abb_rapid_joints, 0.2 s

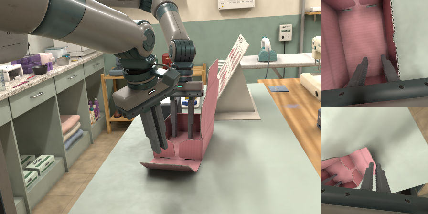R joints 88 37 -109 108 -97 55 -69, 572 -108 105, 6 29 -96, -62 -74 -26, 8. L joints 86 38 -119 100 86 -50 -32, 568 187 17, -1 -19 -98, -100 6 0, 39. Torso joints 835. Base. Camera 762 -779 406, -25 92 -29, 97 24 -7
T_ROB_R: MoveAbsJ [87.5,37.3,-108.7,108.3,-96.9,54.6,-69.0], vmax, fine, tool0;
T_ROB_R: g_MoveTo 8.1;
T_ROB_L: MoveAbsJ [85.5,38.4,-119.1,100.1,86.3,-50.1,-31.8], vmax, fine, tool0;
T_ROB_L: g_MoveTo 39.3;
Set_torso [835.4];
Set_base [0.0,0.0,0.0];

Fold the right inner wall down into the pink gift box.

T_ROB_R: MoveAbsJ [84.3,40.9,-109.0,105.5,-93.1,50.1,-102.2], vmax, fine, tool0;
T_ROB_R: g_MoveTo 0.1;
T_ROB_L: MoveAbsJ [84.4,38.0,-119.2,99.0,86.3,-49.2,-32.5], vmax, fine, tool0;
T_ROB_L: g_MoveTo 39.9;
Set_torso [834.1];
Set_base [0.0,0.1,0.0];
